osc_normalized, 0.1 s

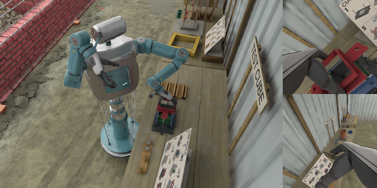R 515 -114 747, 24 72 -65, 85 -48 -22, 96, tips 15 -12 123, 21 106 124, 4 106 125. L 383 278 188, -2 5 -100, -65 -76 -2, 96, tips 15 12 123, 21 -111 122, 4 -109 124. Base. Camera 1245 -319 1421, -62 28 -73, 43 90 -2

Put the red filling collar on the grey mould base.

[0.000, 0.000, 0.000, 0.000, 0.000, 0.000, -1.00, 0.000, 0.000, 0.000, 0.000, 0.000, 0.000, 0.000, 0.000, 0.000, 0.000, 0.000, 0.000, 0.000, 0.000, 0.000, -0.92, 0.000, 0.000, 0.000, 0.000, 0.000, 0.000, 0.000, 0.000, 0.000, 0.000, 0.000, 0.000]
